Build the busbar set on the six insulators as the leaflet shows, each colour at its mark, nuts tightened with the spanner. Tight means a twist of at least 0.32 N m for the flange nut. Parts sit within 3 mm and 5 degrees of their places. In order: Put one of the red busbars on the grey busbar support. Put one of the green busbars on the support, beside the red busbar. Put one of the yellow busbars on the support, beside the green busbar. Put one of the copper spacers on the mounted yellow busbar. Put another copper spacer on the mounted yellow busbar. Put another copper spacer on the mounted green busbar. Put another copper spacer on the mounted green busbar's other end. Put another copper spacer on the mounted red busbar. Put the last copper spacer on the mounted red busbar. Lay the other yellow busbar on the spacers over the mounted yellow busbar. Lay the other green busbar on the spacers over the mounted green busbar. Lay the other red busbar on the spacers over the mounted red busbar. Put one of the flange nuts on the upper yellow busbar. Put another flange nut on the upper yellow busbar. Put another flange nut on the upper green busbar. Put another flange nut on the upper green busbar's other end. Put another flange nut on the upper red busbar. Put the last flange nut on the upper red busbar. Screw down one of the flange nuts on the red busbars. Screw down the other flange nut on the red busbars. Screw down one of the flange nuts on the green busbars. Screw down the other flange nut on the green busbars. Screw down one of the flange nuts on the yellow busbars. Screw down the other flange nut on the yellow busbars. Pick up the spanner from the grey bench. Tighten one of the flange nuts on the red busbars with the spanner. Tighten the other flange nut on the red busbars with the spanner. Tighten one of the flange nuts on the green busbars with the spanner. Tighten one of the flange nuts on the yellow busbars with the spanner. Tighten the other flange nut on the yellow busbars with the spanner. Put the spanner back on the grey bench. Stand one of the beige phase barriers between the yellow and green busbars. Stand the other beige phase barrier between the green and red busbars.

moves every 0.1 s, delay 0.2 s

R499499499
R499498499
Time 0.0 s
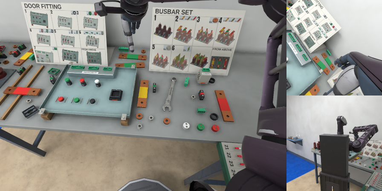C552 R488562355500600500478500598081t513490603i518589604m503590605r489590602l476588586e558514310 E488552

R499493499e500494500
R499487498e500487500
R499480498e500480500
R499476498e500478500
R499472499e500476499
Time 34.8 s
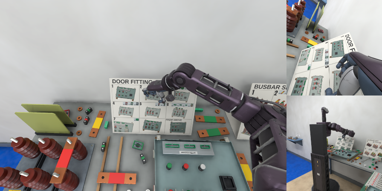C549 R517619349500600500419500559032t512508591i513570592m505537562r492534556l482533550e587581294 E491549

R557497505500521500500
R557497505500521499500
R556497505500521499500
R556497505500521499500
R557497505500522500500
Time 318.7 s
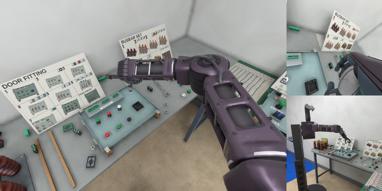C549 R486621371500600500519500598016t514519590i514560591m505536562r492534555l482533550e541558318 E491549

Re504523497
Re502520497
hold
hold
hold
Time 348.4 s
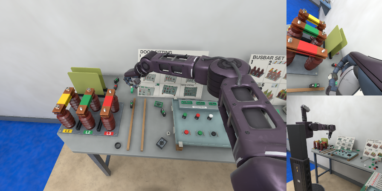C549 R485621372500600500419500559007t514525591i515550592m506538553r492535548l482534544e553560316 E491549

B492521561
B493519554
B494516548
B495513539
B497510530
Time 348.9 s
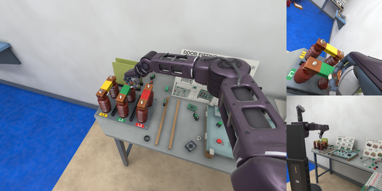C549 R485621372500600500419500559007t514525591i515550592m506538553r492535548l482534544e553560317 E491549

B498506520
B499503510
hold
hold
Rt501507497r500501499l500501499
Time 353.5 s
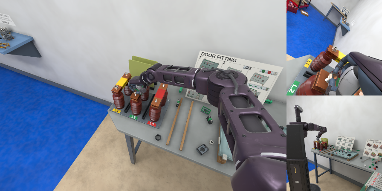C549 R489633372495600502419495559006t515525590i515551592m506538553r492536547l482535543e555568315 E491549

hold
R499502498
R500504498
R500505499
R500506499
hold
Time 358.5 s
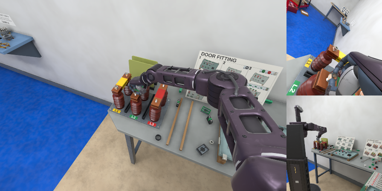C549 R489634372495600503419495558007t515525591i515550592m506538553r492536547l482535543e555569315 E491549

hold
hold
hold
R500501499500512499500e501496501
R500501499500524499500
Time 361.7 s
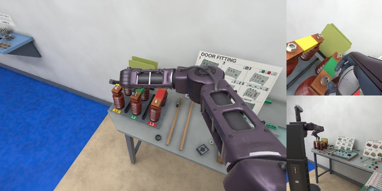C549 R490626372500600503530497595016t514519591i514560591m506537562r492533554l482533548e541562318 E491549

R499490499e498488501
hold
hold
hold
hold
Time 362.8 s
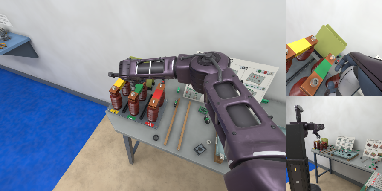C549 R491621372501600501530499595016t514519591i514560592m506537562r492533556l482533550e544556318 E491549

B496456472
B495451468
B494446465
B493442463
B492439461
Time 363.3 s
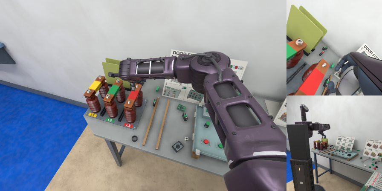C549 R491621372500600501530499595016t514519591i514560591m506537562r492533556l482533550e546556318 E491549

B492436459
B492434457
B492432456
B492433457
B492433457
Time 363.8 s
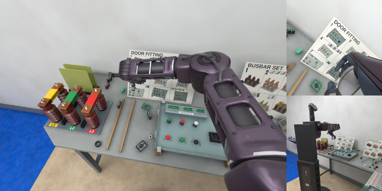C549 R491621372500600501530499595016t514519591i514560592m506537562r492533556l482533550e541556318 E491549

B492434457
B492435458
B492439461
B493443463
B494447466
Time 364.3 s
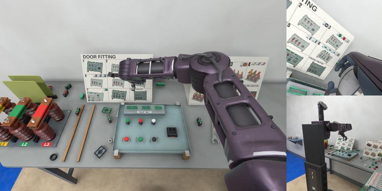C549 R490621372500600501530499595016t514519591i514560591m506537562r492533556l482533550e545556318 E491549

R496499498500500500500 B495451468
B495458473
B496463476
B497469481
B498476484
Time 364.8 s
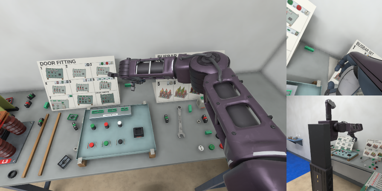C549 R490621372500600500530500595016t514519591i514560591m506537562r492533556l482533550e542556318 E491549

B498483489
B499490494
hold
hold
hold
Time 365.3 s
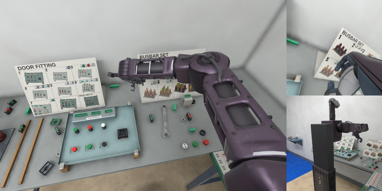C549 R490621372500600501530500595016t514519591i514560592m506537562r492533556l482533550e540557318 E491549

hold
hold
R511505496500494500500t500499500i500501500
R522511494500488499500
R533516493500483498500
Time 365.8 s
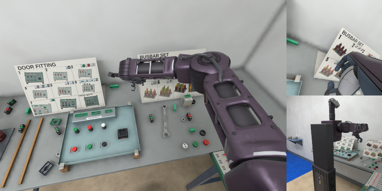C549 R491621372500600501530500595016t514519591i514560592m506537562r492533556l482533550e543557318 E491549

R537517492500481498500
R539519491500480499500e545502489
R540520490500480499500e542502488
R540520490500480498500
R539519491500480498500
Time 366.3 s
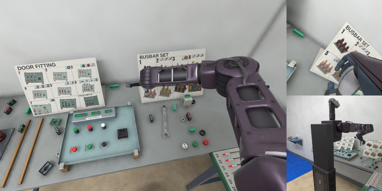C549 R510631368502600501496499600018t514519591i514561592m506537562r492533556l482533550e564558314 E491549

R539518491500480499500
R540519491500479499500
R539519491500480499500
R539520491500480498500
R539520491501480498500
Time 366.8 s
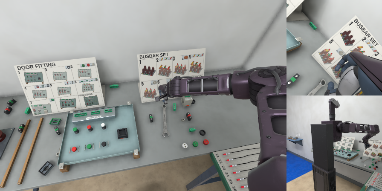C549 R528640365504600502465499594018t514519591i514561592m506537562r492533556l482533550e580559306 E491549

R538519491501480499500
R529514493501484499500
R520509495501489499500
R514507496500492499500
R513506497500493500500
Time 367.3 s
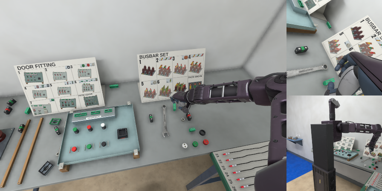C549 R546649361505600505438499578018t514519591i514561592m506537562r492533556l482533550e584557303 E491549

R513505498501493500500
R515510496500492499500e503509497
R519518494500490498500
R519526493499491498500
R513530495500494499500
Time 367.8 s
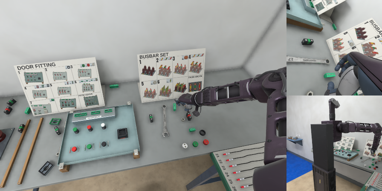C549 R553653360505600507428499569018t514519591i514561592m506537562r492533556l482533550e584559304 E491549

R505530498
R501529499
R499522499
R499512499
hold
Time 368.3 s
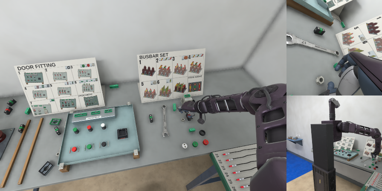C549 R558668359506600507423500564018t514519591i514561592m506537562r492533556l482533550e581572303 E491549

hold
hold
R499498500500499500500
R499500499
R499506499500500500500
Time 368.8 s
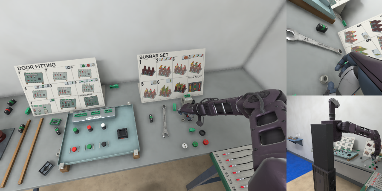C549 R558670359506600507423500564018t514519591i514561592m506537562r492533556l482533550e580573303 E491549

R500513497
R500516498500501500500
R500514498
R499512499
R499510498
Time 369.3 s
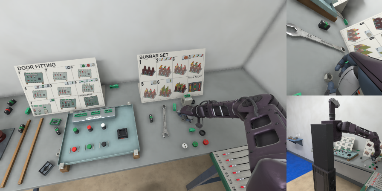C549 R558675358505600507423500564018t514519591i514561592m506537562r492533556l482533550e578579302 E491549

R499507498
R499502499
hold
hold
hold
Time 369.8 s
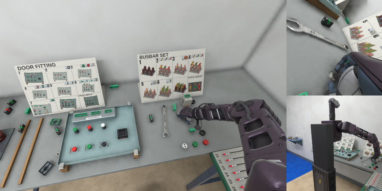C549 R558678358506600507423500564018t514519591i514561592m506537562r492533556l482533550e576582302 E491549

hold
R499498500
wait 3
Rt501505500i501495500
hold
Ri500495500
Rt500502500i500495500
Ri501495500
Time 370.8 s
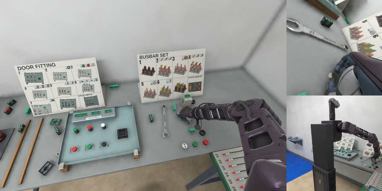C549 R558678358506600507423500564011t515523591i515556592m506537562r492533556l482533550e576582302 E491549

Rt500502500i501495500
Rt500503500i501495500
Rt500500499i500499499
Rt500503498i500497498m500500499r500500498l500500499
Rt501506497i501495497m500500497l500500498
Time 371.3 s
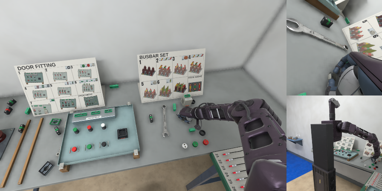C549 R558678358506600507423500564007t515524591i515551592m506537562r492533556l482533550e576582302 E491549

Ri501494497r500500497
Rt501506498i501493497m500500497l501500498
R499497499m500500497r500500498l501500498
R499493499r500500498
R500489499t500507497m500500497r500500498l500500498
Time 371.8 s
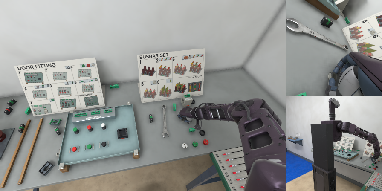C549 R558678358506600507423500564006t515525590i515551591m506537558r492533553l483533548e576582302 E491549

R499488499
R499482499m500500498r500500498l500500498
R499471499
R497460500m500501498r500501498l500501498
R493452501
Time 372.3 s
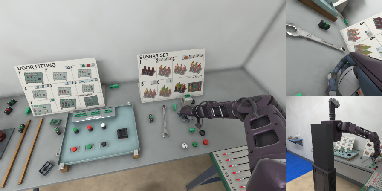C549 R558672358506600507423500564006t515525590i515551592m506537554r492533550l483533545e581574302 E491549

R483451504500498500500
R471457508500497500500
R460463511500497500500r499501499l500501499
R453467513499497500500
R450468514499496500500
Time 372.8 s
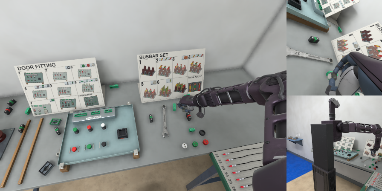C549 R550650361506600508422500562006t515525590i515551592m506538553r492534548l482534543e581554306 E491549

R450469514500496500500
R450469514500496501500
R450469513500496501500r500501499
R450469513500496500500
R450469513500496500500
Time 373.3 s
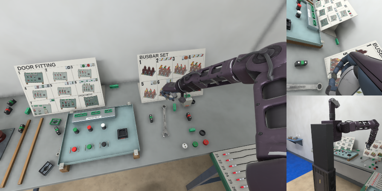C549 R526635368505600507418500557006t515525590i515551592m506538553r491535547l482535543e567544313 E491549

R455472512500497500500
R462476510501497500500e475494506
R475485506
R489493502
R497497500500500501500
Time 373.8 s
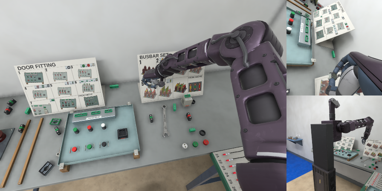C549 R505622374505600508414500551006t515525590i515551592m506538553r492536547l482535542e553539316 E491549

hold
hold
hold
hold
R499500498
hold
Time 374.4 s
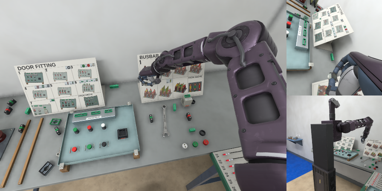C549 R503621375504600508414499551006t515525590i515551592m506538553r492536547l482535542e552539316 E491549

R499500498
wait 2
B500502503
B501509510
B502520522
R496499499500500499500 B502532534
B502541545
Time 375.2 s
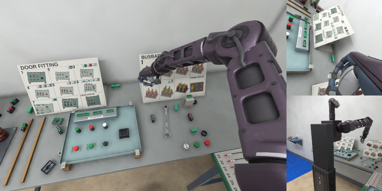C549 R502621375503600508414499551006t515525590i515551592m506538553r492536547l482535542e550539316 E491549

B503550554
Rt500506498i502492496 B503557563
B503562569
B502566574
B502569576
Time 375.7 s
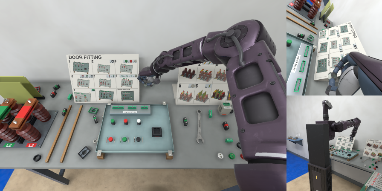C549 R503621374504600507414500551006t515525590i516550592m506538553r492536547l482535542e551538316 E491549

B502570577
B502571578
B502567574
B502562569
B502557564
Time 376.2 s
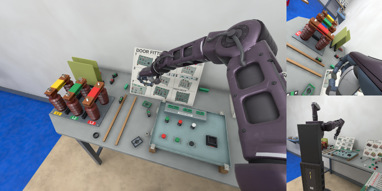C549 R503621374505600508414500551006t514525591i516550592m506538553r492536547l482535542e553538315 E491549

B502550556
B502542546
B502532535
B502521523
B501510512
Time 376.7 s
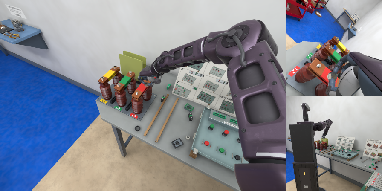C549 R504621374505600508414500551006t514525591i516550592m506538553r492536547l482535542e554538316 E491549

hold
R503500499
hold
hold
hold
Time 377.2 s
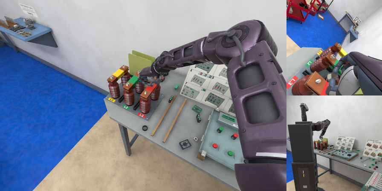C549 R503621374504600508414500551006t514525591i516550592m506538553r492536547l482535542e551539316 E491549

hold
Re506504499
Re511509499
Re513512499
Rt502506498e513514499
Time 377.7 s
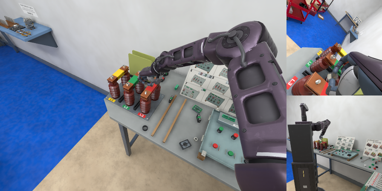C549 R503621374505600508414500551006t514525591i516550592m506538553r492536547l482535542e554540316 E491549

Re514516498
Re514518498
Re514519497
Re514522497
hold
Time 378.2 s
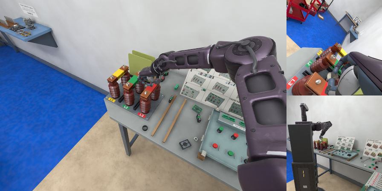C549 R503621374505600508414500551006t516525591i516550592m506538553r492536547l482535542e560548315 E491549

hold
hold
hold
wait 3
R498510500501500500500
R497520502502500501500
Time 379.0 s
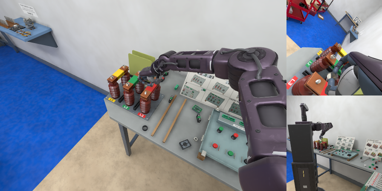C549 R503621374505600508414500551006t516525591i516550592m506538553r492536547l482535542e562552315 E491549

R497526502
R498524502502500500500
R498519501502500500500
R499514500
R499508499
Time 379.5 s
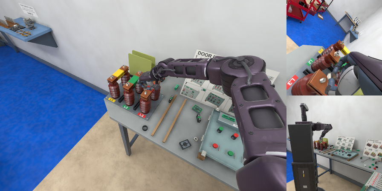C549 R502631376504599510414498551006t516525591i516550592m506538553r492536547l482535542e559559315 E491549

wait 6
R500499499
hold
hold
hold
R499501498
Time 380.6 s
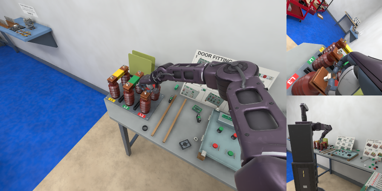C549 R503634376504599511414498551006t516525591i516550592m506538553r492536547l482535542e559561315 E491549

R499503498
R499505498
R499505499
R499504499
hold
hold
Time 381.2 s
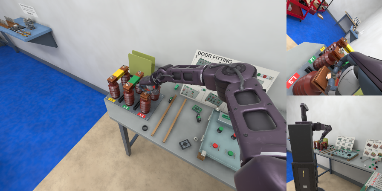C549 R503636376504599511414498551007t516524591i516550591m506538553r492536547l482535542e559563315 E491549

hold
Re503507498
R498500499e506517495
Re508523493
Re506524493
Re505524492
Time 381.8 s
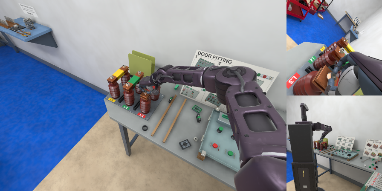C549 R502636376504599511414498551007t516524591i516549591m506538553r492536547l482535542e560568314 E491549

Re502525492
Re500525491
Re498525491
Re496525491
R499499499e494526490
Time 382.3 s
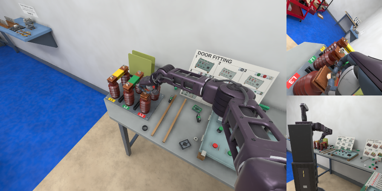C549 R502636376504599511414498551007t516524591i516549591m506538553r492536547l482535542e561580310 E491549

Re491525490
Re489524490
Re487523491
Re484522491
Re481520491
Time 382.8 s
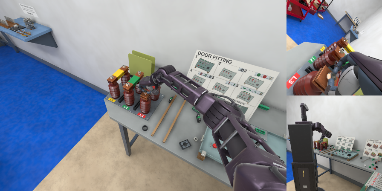C549 R503636376504599511414498551007t516524591i516549591m506538553r492536547l482535542e557592305 E491549

Re479519491
R499500499500507500500e483518490
R500500499500520500500
R500500499500524500500
hold
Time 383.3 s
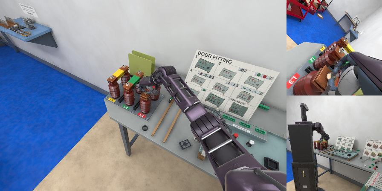C549 R503636376504599510417498556007t516524591i516549591m506538553r492536547l482535542e549601300 E491549

R500500499501505500500
hold
hold
Rt500505498i500495497
Rt500502499i500498499
